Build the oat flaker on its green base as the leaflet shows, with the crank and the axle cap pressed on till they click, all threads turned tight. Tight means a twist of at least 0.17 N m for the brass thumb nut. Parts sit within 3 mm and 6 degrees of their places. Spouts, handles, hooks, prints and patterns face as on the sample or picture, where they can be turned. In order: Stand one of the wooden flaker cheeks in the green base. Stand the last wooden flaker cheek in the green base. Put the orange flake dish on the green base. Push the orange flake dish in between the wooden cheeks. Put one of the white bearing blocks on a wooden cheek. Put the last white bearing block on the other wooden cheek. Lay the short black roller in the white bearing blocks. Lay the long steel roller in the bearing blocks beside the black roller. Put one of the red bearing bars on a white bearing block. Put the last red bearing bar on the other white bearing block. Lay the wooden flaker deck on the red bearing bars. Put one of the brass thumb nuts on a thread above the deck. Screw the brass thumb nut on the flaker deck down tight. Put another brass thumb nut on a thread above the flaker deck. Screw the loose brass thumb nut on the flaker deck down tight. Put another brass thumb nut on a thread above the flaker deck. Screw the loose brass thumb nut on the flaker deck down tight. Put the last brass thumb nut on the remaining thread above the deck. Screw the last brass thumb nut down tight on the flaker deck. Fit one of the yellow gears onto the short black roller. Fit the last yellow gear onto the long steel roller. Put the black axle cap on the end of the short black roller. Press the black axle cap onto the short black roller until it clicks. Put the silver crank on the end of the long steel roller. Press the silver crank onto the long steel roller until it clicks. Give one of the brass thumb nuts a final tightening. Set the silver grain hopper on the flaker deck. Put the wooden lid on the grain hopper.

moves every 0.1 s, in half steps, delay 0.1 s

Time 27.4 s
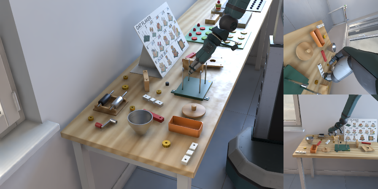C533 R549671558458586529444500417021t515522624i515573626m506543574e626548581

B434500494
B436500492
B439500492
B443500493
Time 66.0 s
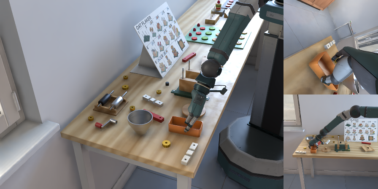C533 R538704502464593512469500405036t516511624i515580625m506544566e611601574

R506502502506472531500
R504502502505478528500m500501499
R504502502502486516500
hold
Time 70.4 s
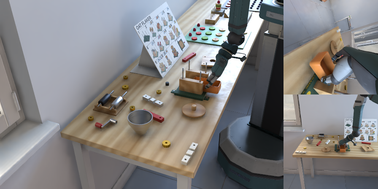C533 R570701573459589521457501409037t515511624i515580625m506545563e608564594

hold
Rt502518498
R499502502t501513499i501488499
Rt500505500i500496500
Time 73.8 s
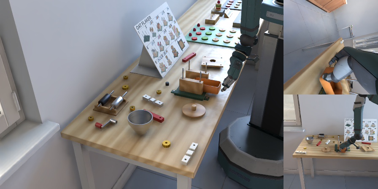C533 R586701565456589515470501405020t515522625i515569626m506543574e614564586

Rt500506498i500491498m500500499
Rt500503499i500497499m500501500
Rt500508499i500494499m500501498
Rt501512498i502491498m500500497
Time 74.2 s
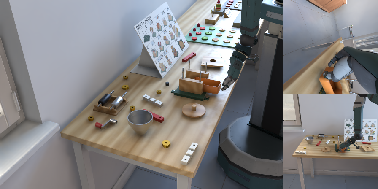C533 R586701565456589515470501405012t516527623i516564624m506543573e614564586

Rt500498501i500504501m500500501
Ri499507502
hold
hold
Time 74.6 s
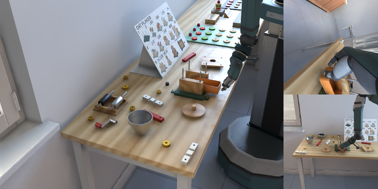C533 R586701565456589515470501405012t516528624i516566625m506544574e614564586

hold
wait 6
R497498501498508495500
R490498504492522483500
R480496507490526483500
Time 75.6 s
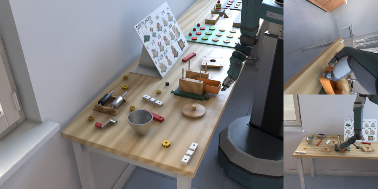C533 R586701565460590515466501406014t515526624i515567626m506544574e614563587

R475498509493518491500
R473500512499510497500
R472500514501504503500t499500500
R470500514502500505500
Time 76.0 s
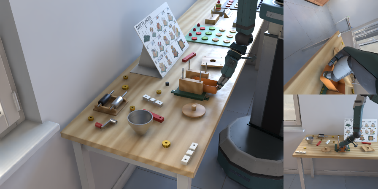C533 R582701567468593516455500411014t516526624i515567626m506544574e612563589

R470500514504500506500
R472500514504500506500
R475500513504500506500
R481500509502500505500
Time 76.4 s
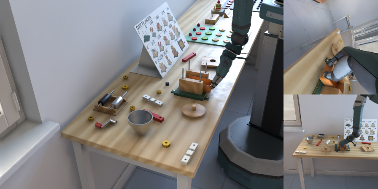C533 R576701570464592518455500411014t515526624i515567626m506544574e610563592

R490500504
hold
hold
hold
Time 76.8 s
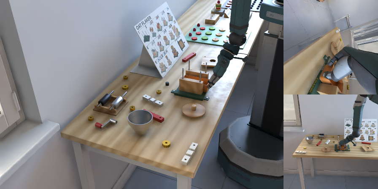C533 R573701571462591519455500411014t515526624i515567626m506544574e609564593

R497500501t500499500i500502500
R494500504502500501500
R492500503
R492500503501500503500t500499500
hold
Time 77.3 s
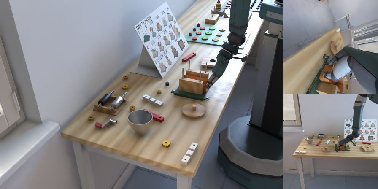C533 R572701572462590519455500411016t515525624i515568626m506544574e609564593

hold
hold
R510474498500498500500t500497500i500503500
R516446494500496500500
R513414495t500498500
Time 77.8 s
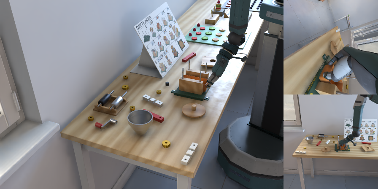C533 R572699572461590519456500410017t515524624i515569626m506544574e609562594

R503392497
R493384497
R480388496501504498500
R446418488499508497500
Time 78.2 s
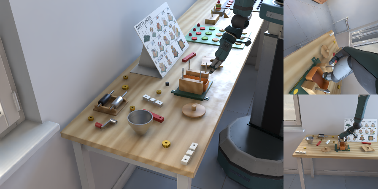C533 R573678571460590519457500410020t515522624i516571626m506544574e621544601

R411454480497512497500
R392500478498514495500
R390532477498514495500
R392548478497512497500
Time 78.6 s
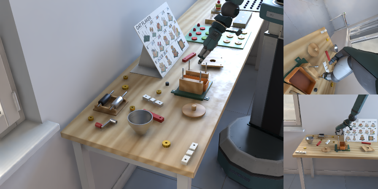C533 R557667567465591520450500413020t515522624i516571626m506544574e623540605

R393554476497512497500
R395556477497512497500
R395558477496510498500
R396558478496510498500
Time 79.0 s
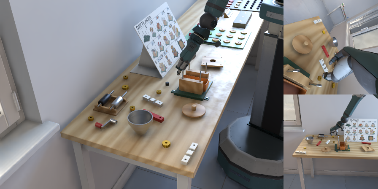C533 R534678562471593522442501419020t515522624i516571626m506544574e609556601

R397560476496510498500
R401564478496508498500
R411568480496508498500
R441560486
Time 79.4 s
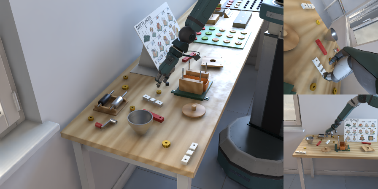C533 R512690558474594522436501423020t515522624i516571626m506544574e598579599

R468550493497502501500
R488528497
R496510498499500502500
hold
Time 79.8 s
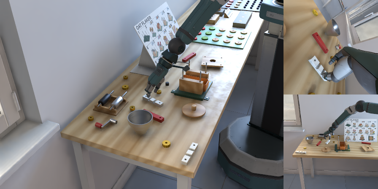C533 R503701556476595522434500425020t515522624i516571626m506544574e595595599

hold
R504524502
R504544502
R502546501
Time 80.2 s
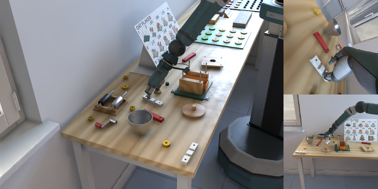C533 R504704556475595521434500425020t515522624i516571626m506544574e595596598

R500532500
R502518501
hold
hold
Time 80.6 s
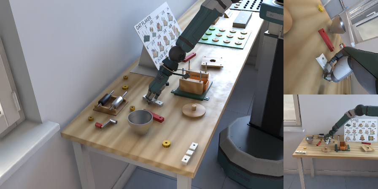C533 R504710556475594521434500425020t515522624i516571626m506544574e594603598

hold
Rt500506500i500494500
hold
Ri500494500
Rt500505500i500493500
Rt500504500i500494500
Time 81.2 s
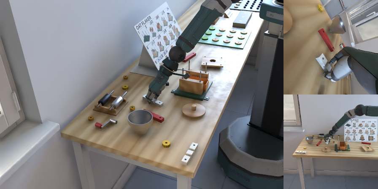C533 R504710556475594521434500425012t515528624i516566626m506544574e594603598

Rt500504500i501493500
Rt500503499i500494498
Rt500508497i501491496m500500497
Rt501513496i502488495
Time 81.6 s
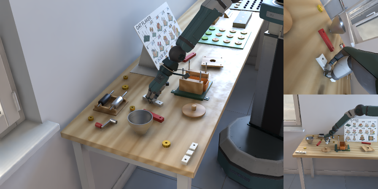C533 R504710556475594521434500425009t515529625i515562627m506544574e594603598

Rm500500497
Ri502489497m500500497
Rm500500497
Rm500500497
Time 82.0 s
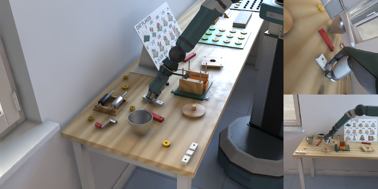C533 R504710556475594521434500425008t515529624i516561625m506544571e594603598

hold
Rm500500497
R501500498503494503500
R503500499510484513500
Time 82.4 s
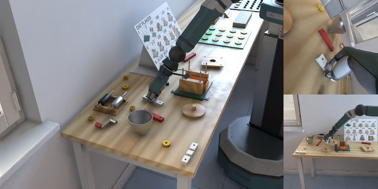C533 R504710556475594521435500424008t515529624i516561625m507544567e594603598

R504502500514476519500m500500497
R504502500516472524500
R504502500516474524500
R506502500514478523500
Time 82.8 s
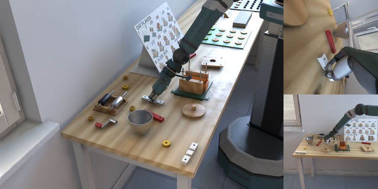C533 R504710556457587525449500414008t515530624i516561626m507544564e595601598

R504502500510484517500
hold
hold
R500476500
